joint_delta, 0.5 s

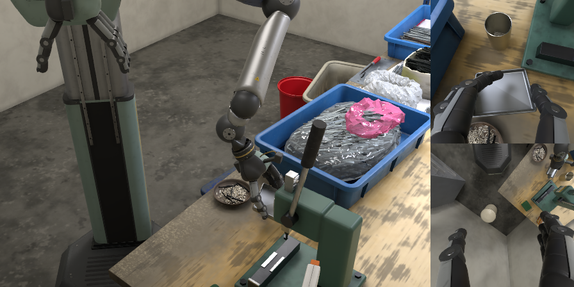R joints 131 -17 -121 57 -78 55 69, 551 103 598, 0 0 -100, 0 100 0, 126, tips 0 -75 145, 23 74 147, 0 74 147, -23 74 147. L joints 25 68 -74 100 -36 -57 -114, 379 504 85, 23 46 -86, 83 -55 -7, 106, tips 0 62 148, 23 -7 147, 0 -62 147, -23 -59 151. Torso joints 920. Camera 1401 271 987, -82 6 -57, 9 100 -2

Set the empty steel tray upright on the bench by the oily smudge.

R500500499499500501499500 L569395247408861330332485t500484502i500500500m500499501r500524502
